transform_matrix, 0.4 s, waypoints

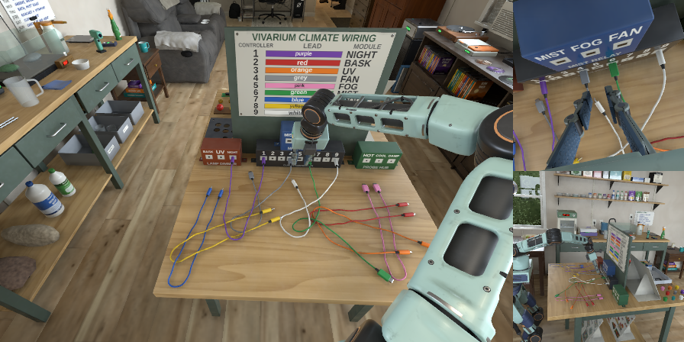R 644 12 104, 37 1 -93, 2 -100 -1, 28. Base. Camera 2 138 668, 72 3 -70, 4 -100 0
matrix: 0.927 0.017 0.374 0.644 0.013 -1.000 0.014 0.012 0.374 -0.008 -0.927 0.104; gripper: 0.028
base: 0.000 0.000 0.000

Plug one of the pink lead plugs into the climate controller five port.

matrix: 0.928 0.034 0.371 0.617 0.029 -0.999 0.021 -0.133 0.372 -0.009 -0.928 0.105
